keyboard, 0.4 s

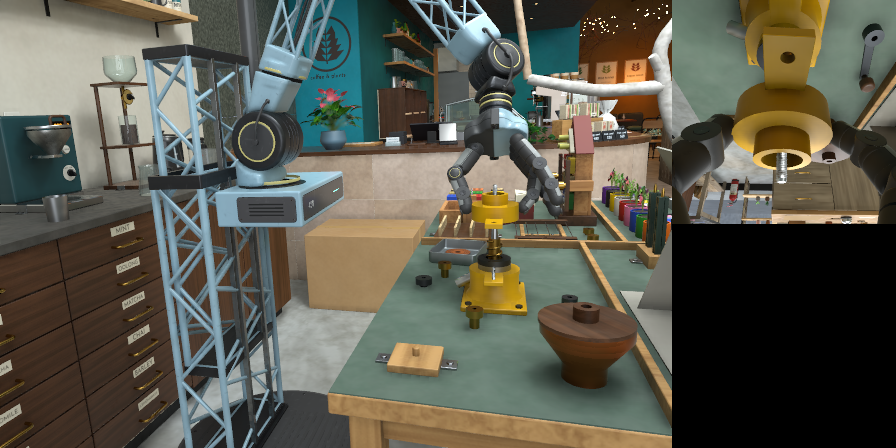R 275 168 878, -14 87 -48, 95 -2 -31, 74, tips 0 -51 176, 30 100 175, 0 46 178, -30 97 176. Camera 349, -1 21 98, 100 6 0

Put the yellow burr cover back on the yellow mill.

> f54 x15
